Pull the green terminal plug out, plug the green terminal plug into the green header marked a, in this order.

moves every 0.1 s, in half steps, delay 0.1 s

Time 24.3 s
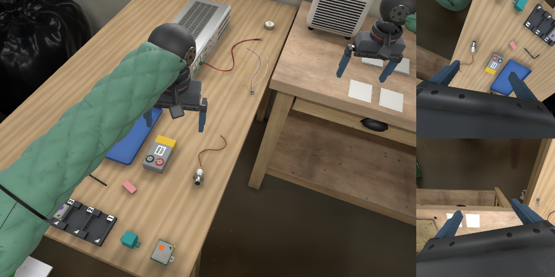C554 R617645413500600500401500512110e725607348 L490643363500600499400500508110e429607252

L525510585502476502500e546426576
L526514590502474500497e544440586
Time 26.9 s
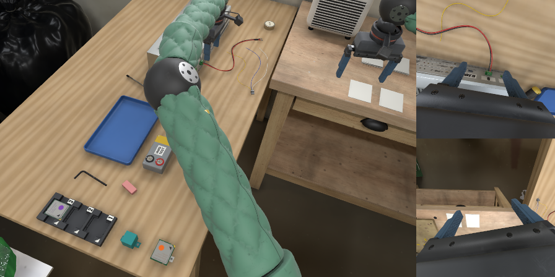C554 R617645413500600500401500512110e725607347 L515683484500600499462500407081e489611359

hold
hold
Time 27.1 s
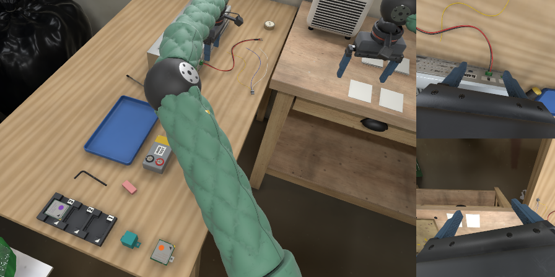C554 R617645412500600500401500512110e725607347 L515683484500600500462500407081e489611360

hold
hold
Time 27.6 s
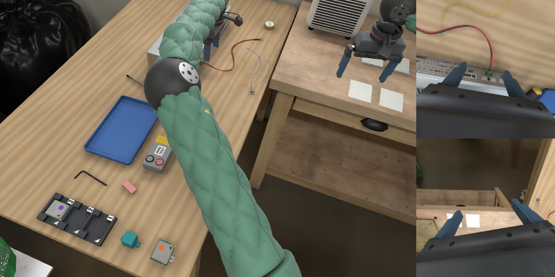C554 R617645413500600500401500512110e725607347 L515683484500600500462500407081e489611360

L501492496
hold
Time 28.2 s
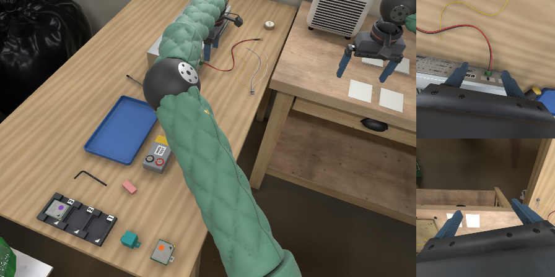C554 R617645413500600500401500512110e725607347 L514684484500600500462500407064e489611359

L483536489502498500475
L484538491
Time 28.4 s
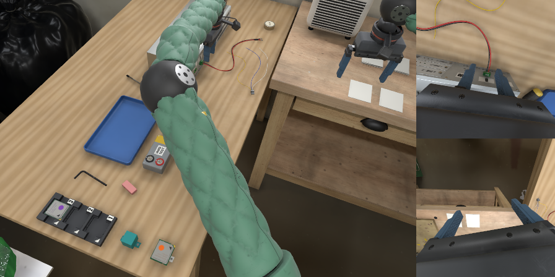C554 R617645413500600500401500512110e725607347 L512688483500600500463500407034e487612359

L484534491
L487528495
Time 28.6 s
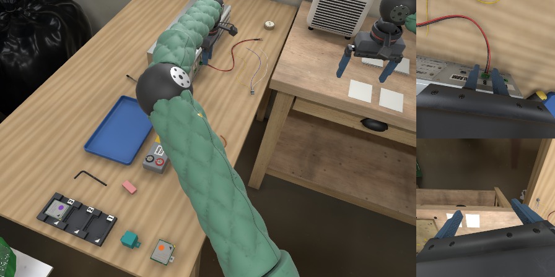C554 R617645413500600500401500512110e725607347 L511691482500600501463500407028e485613358

L489518498
L493510497
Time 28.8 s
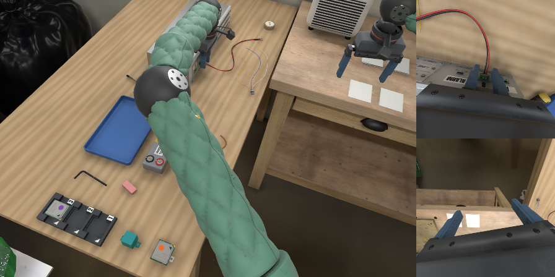C554 R617645413500600500401500512110e725607347 L509696482500600501463500407028e484615358

L498504498
L500500498
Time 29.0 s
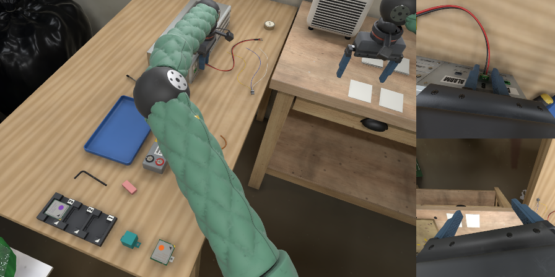C554 R617645413500600500401500512110e725607347 L508697482500600501463500407028e483616358

hold
L502496498500500500472
hold
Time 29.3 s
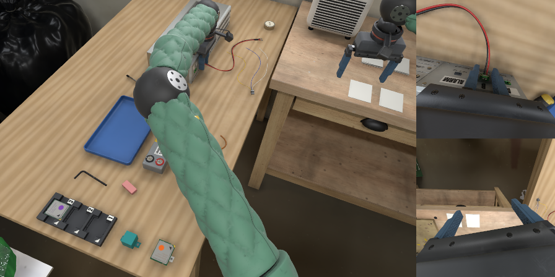C554 R617645413500600500401500512110e725607347 L508697482500600501463500407028e483616359

hold
hold
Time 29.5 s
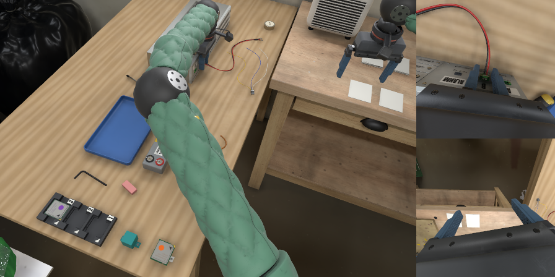C554 R617645413500600500401500512110e725607347 L508697482500600500463500407020e484616359

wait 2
L505496495
L509496494
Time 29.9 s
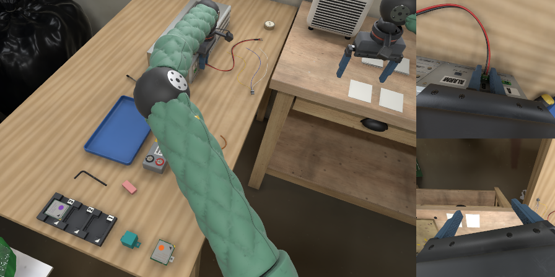C554 R617645413500600500401500512110e725607347 L508697482500600501463500407019e483616359

L512496491
L516496490
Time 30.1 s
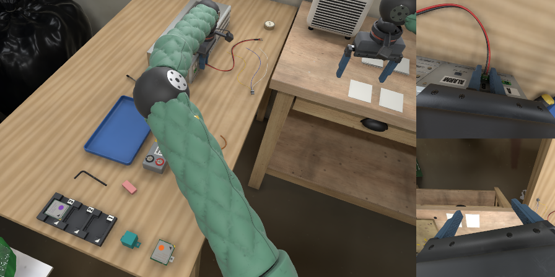C554 R617645413500600500401500512110e725607347 L508697482499600501463501407019e483616358

L520496487
L522496487
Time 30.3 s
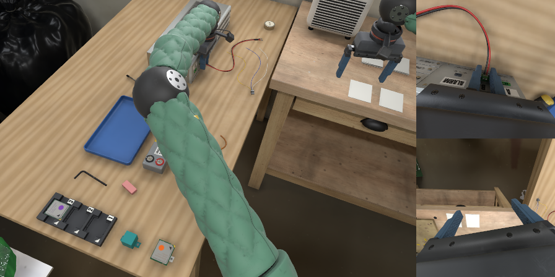C554 R617645413500600500401500512110e725607347 L509697482499600501463501407019e483615358

L515496486
L507496486
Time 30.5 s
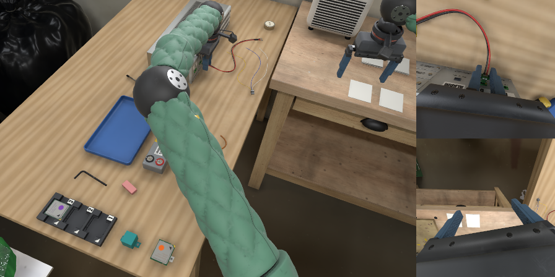C554 R617645413500600500401500512110e725607347 L512697481500600501463500407019e484615358

L498496480
L491496471
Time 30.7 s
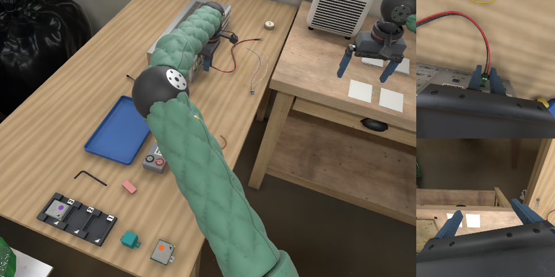C554 R617645413500600500401500512110e725607347 L512697479500600501463500407019e483614357

L485496462
L485494460
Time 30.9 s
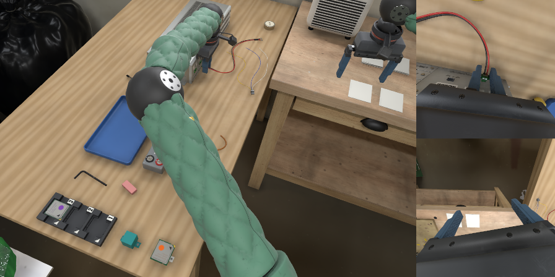C554 R617645413500600500401500512110e725607347 L510698476500600501463500407019e480613355

L484494467
L486496472
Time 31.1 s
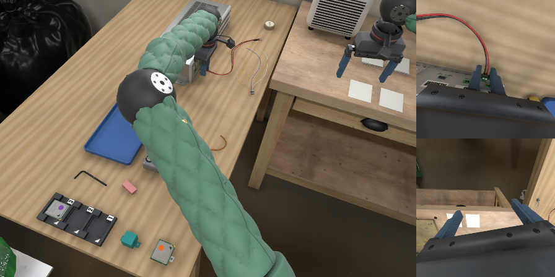C554 R617645413500600500401500512110e725607347 L508697472500600501463501407019e477612352

L490496484
L494496491
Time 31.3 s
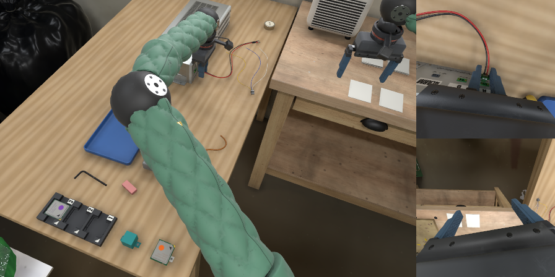C554 R617645413500600500401500512110e725607347 L507697470500600501463501407019e474612350

L497496495
hold
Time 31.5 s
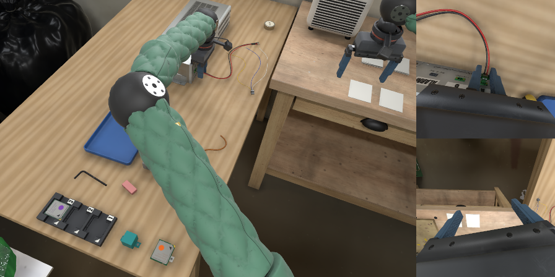C554 R617645413500600500401500512110e725607347 L506697470500600500463500407019e474612349

hold
hold
L500496498
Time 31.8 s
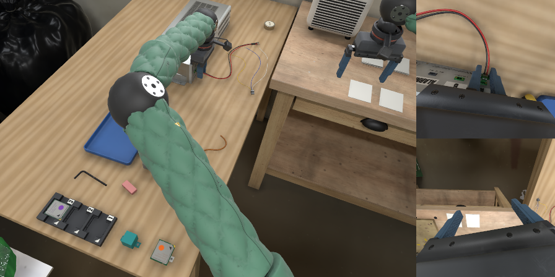C554 R617645413500600500401500512110e725607347 L506697469500600500463500407019e473612349

L498496500
L496496501
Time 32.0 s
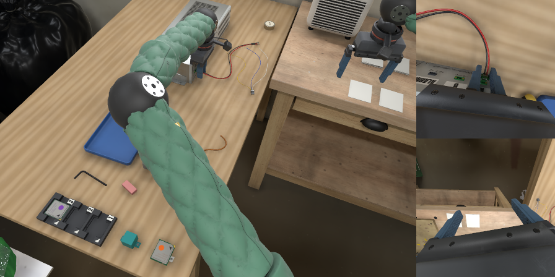C554 R617645413500600500401500512110e725607347 L506697470500600500463500407019e473612349

L496496499
L496496499
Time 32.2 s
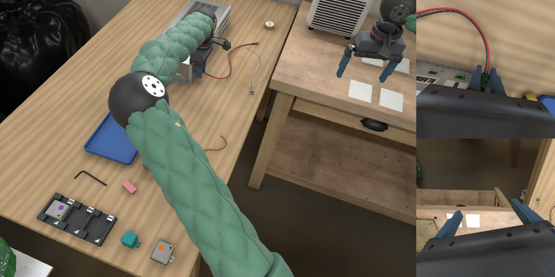C554 R617645413500600500401500512110e725607347 L505697470500600500463500407019e473612349

L492496500
L490496502
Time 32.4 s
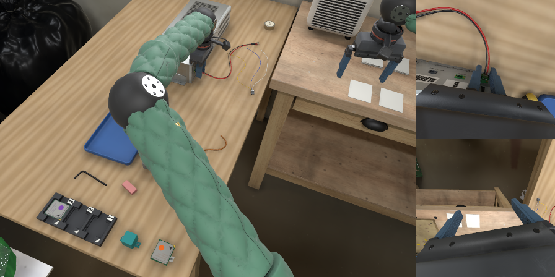C554 R617645413500600500401500512110e725607347 L505697470500600500463500407019e473612349

L486496503
L484496504
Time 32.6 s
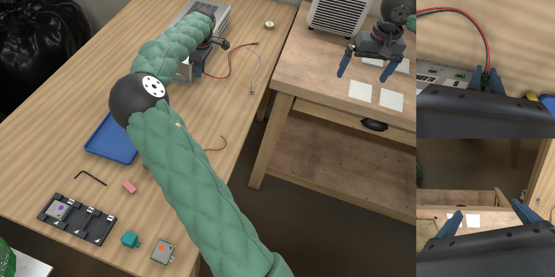C554 R617645413500600500401500512110e725607347 L505697470501600500463500407019e473612349

L482496504
L484496504
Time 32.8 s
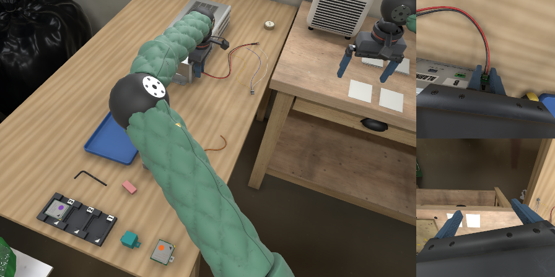C554 R617645413500600500401500512110e725607347 L504697471501600500463500407019e473613349

hold
L496496499
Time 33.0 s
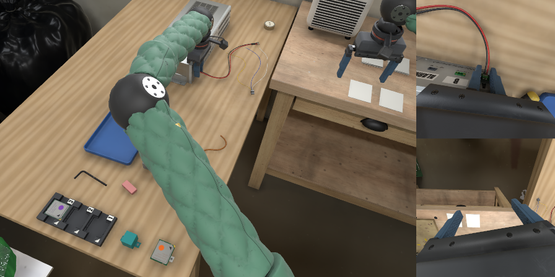C554 R617645413500600500401500512110e724607348 L503697471501600500463500407019e473613349

L500496498
L501496496
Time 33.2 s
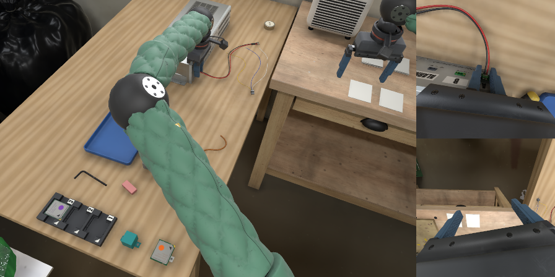C554 R617645413500600500401500512110e724607348 L503697471501600500463500407019e473613349

L503496495
L503496495
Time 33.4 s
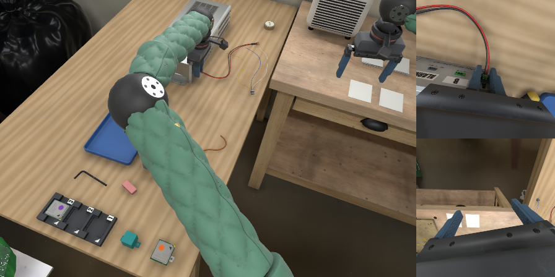C554 R617645413500600500401500512110e724607348 L503697471500600501463501407019e473613349

hold
hold
L503496495500498500523
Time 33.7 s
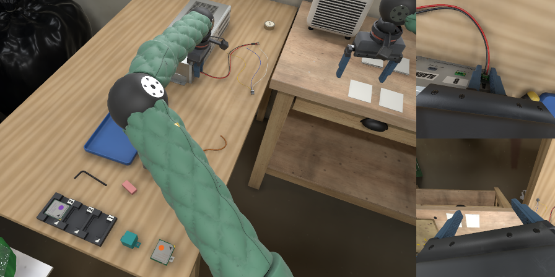C554 R617645413500600500401500512110e725607348 L503697471500600501463501407019e473612349

hold
hold
hold
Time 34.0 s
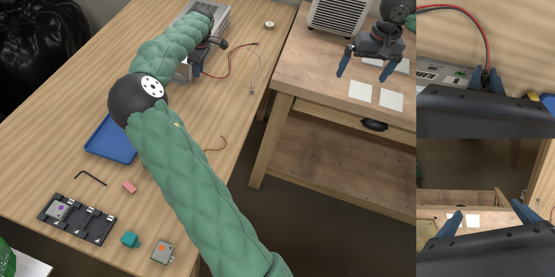C554 R617645413500600500401500512110e725607347 L503697471500600501463501407027e473612349

hold
L502496498
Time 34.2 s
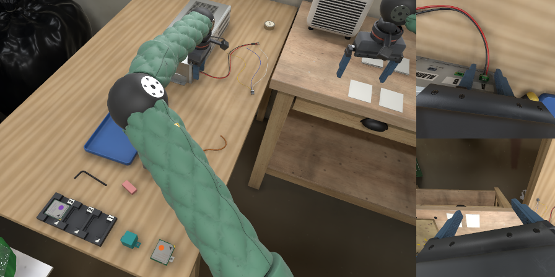C554 R617645413500600500401500512110e725607347 L504697471500600501464501407042e473612349

L503490497
L505478495
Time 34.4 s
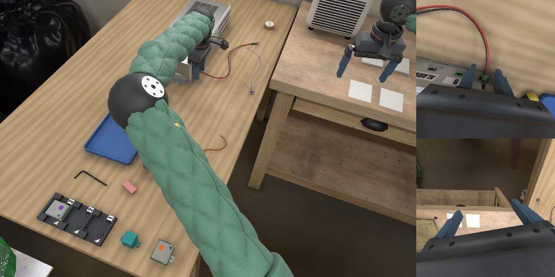C554 R617645413500600500401500512110e725607347 L504697471500600501464501407042e473612349

L513456493
L520436489
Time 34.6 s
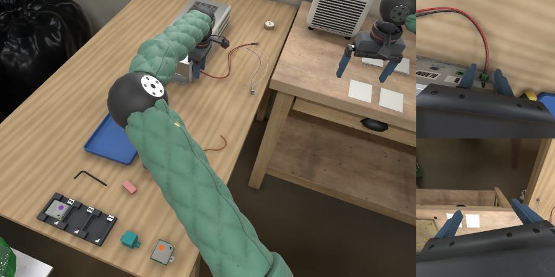C554 R617645413500600500401500512110e725607347 L504696470500600501464501407042e473612349

L530420487
L535416484
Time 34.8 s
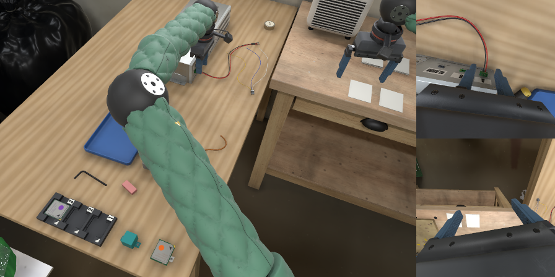C554 R617645413500600500401500512110e725607347 L507688469500600501464501407042e474609348

L539418483
L541424483
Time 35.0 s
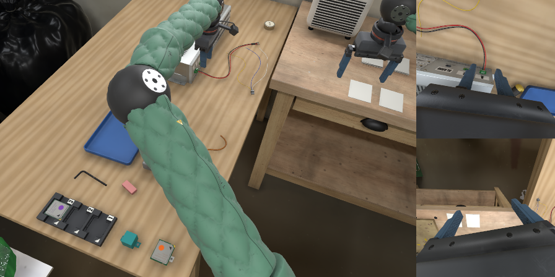C554 R617645413500600500401500512110e725607347 L510679468500600501464501407042e475605346

L537436483
L526456488
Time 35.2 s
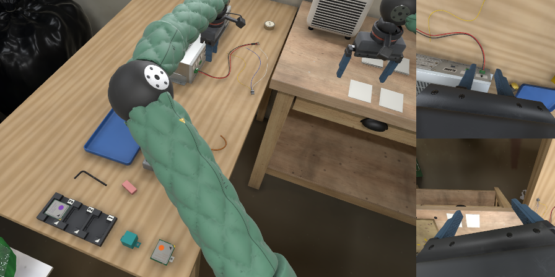C554 R617645413500600500401500512110e725607347 L515672466500600501463501407042e476601345

L515474493
hold
